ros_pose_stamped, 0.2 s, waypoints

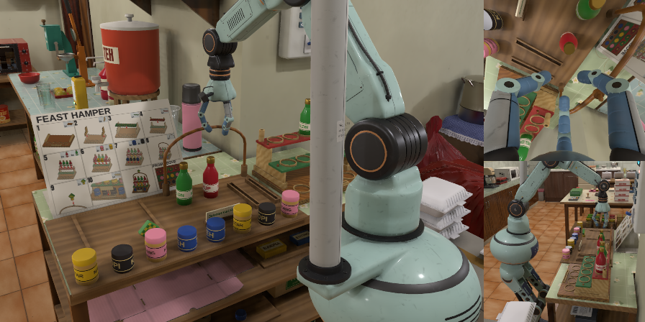R 523 46 227, 0 -1 -100, 100 -3 0, 44, tips 0 -30 147, 26 15 147, -26 15 147. Base. Camera -491 666 634, 75 -52 -40, -56 -83 3
pose: {position: {x: 0.5229, y: 0.0460, z: 0.2272}, orientation: {x: 0.717, y: 0.698, z: -0.002, w: 0.005}}
gripper: {position: 0.0443}
thumb: {thumb_x: 0.0000, thumb_y: -0.0304, thumb_z: 0.1468}
index: {index_x: 0.0260, index_y: 0.0152, index_z: 0.1469}
middle: {middle_x: -0.0260, middle_y: 0.0150, middle_z: 0.1470}
base: {forward: 0.0000, left: 0.0000, turn_left: 0.000}

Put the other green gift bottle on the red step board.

pose: {position: {x: 0.5207, y: 0.1007, z: 0.2152}, orientation: {x: 0.716, y: 0.698, z: 0.000, w: 0.003}}
gripper: {position: 0.0447}
thumb: {thumb_x: 0.0000, thumb_y: -0.0308, thumb_z: 0.1468}
index: {index_x: 0.0261, index_y: 0.0153, index_z: 0.1469}
middle: {middle_x: -0.0268, middle_y: 0.0149, middle_z: 0.1469}
base: {forward: -0.0002, left: 0.0002, turn_left: 0.000}
